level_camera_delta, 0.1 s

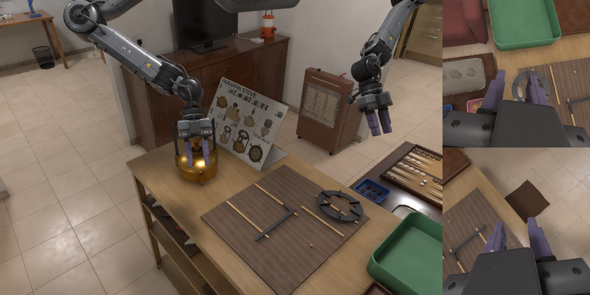R -78 541 672, 10 76 -64, -99 0 -16, 36. L 509 543 820, 22 77 -60, -94 -1 -34, 34. Base. Camera 854, -1 59 81, 100 2 0

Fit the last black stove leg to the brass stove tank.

R500500500500500500500 L500500500 B515491567
